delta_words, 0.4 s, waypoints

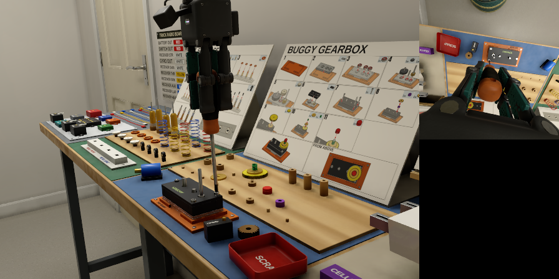R -5 94 662, 0 100 0, -38 0 93, 30. Camera 291, -1 24 97, 100 6 0

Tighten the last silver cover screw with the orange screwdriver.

R right 1 up 2 near 1 cw 32 close 9
